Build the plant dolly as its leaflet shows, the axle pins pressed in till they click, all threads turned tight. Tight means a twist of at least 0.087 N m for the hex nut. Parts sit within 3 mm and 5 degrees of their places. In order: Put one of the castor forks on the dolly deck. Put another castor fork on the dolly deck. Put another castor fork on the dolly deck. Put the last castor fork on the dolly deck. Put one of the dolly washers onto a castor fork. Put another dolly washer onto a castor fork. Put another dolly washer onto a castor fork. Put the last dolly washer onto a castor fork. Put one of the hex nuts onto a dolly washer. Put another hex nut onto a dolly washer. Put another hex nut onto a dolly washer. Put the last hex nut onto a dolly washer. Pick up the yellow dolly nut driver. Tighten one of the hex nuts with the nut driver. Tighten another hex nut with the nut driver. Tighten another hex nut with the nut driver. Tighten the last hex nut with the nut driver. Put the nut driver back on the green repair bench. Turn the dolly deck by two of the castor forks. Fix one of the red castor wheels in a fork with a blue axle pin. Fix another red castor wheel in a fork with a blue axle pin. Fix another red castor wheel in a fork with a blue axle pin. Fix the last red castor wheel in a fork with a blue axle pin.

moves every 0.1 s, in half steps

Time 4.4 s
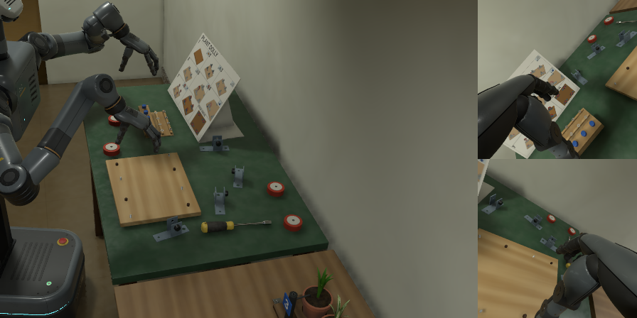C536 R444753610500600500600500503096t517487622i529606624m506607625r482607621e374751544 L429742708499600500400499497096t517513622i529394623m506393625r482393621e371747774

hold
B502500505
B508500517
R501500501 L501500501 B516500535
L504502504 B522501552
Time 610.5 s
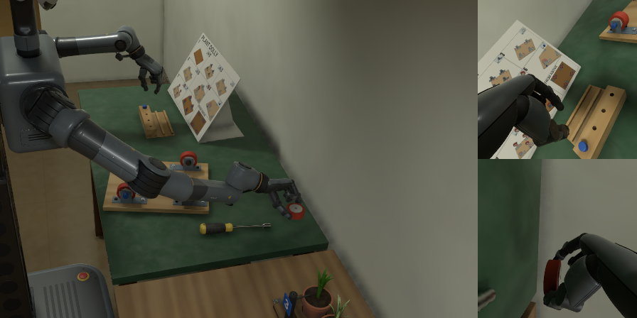C536 R570793590565562456563489577033t514513624i527580625m506544564r486542557e462730538 L438774732500600500401500515013t517474624i525433625m506457575r487460567e328736718

B493500497
B481500491
Rt510544486 B467501483
B455501475
R492492491 L493492493 B446502471
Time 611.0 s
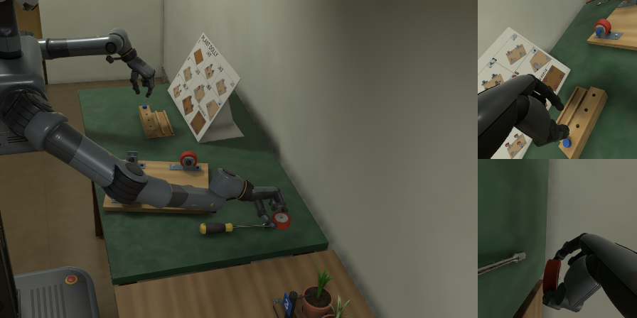C536 R555793576563562453567489574033t516512624i527580625m506545564r486543556e448730530 L429774723500600500402500519013t517474624i525433625m506457575r487460567e320736714

B440502470
L500500500 B438502469
B439502471
B444502474
B452502478
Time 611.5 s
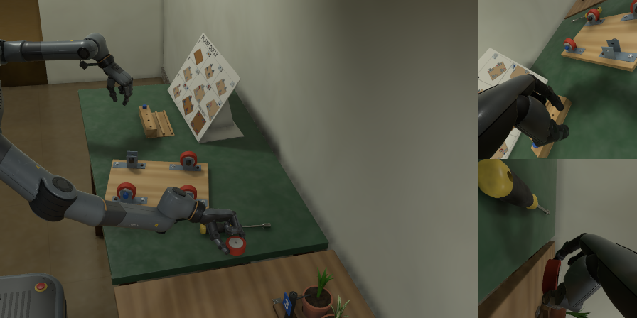C536 R520792544558562447574488566033t516512624i527580625m506545564r486543556e409731510 L411773704500600500405500530013t517474624i525433625m506457575r487460567e302736707

B463501484
R506504503 L503504503 B476501490
B489501496
R507504504
hold
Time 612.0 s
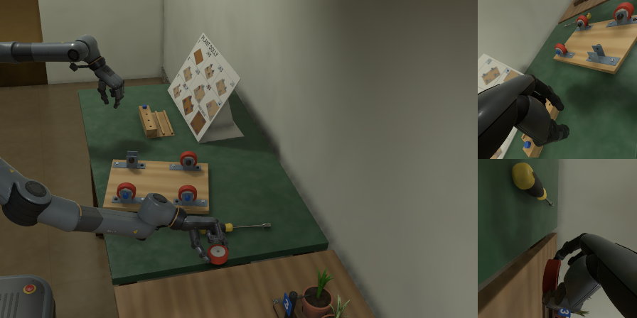C536 R511793537556562445576488564033t516512624i527580625m506545564r486543556e395731505 L406774700500600500405500532013t517474624i525433625m506457575r487460567e295736705

L503500500
hold
hold
hold
hold
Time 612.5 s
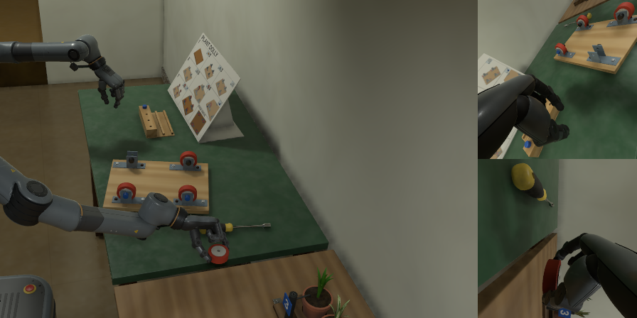C536 R511793537556562445576489564033t516512624i527580625m506545564r486543556e396731505 L405773700500600500405500532013t517474624i525433625m506457575r487460567e295736705

hold
hold
R480492494507502507500 L506502511507494496500t500501500 B500500500
R456484487518504516500 L517508526514486492500
R432474477530508524500 L527516541524476487500
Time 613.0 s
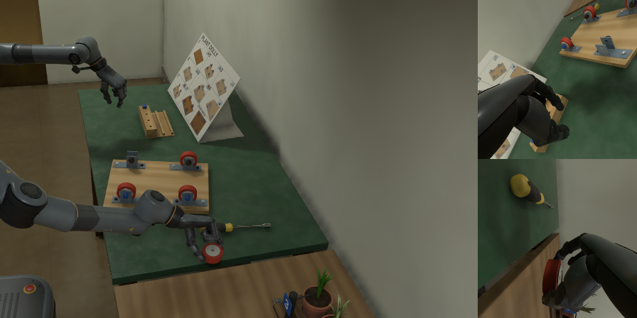C536 R505791536550571450578489562033t516512624i527580625m506545564r486543556e394728500 L408775705504600508403502525014t517475624i525433625m506457575r487460567e295737705

R413468471538510533500 L536520554534468483500
R398464468544510538500e454416411 L543524564541462482500
R391466467546510541500e448406419 L548528571545460483500
R391466467549512541500 L550530574548458486500
R390468465552512539500 L552530570548458489500
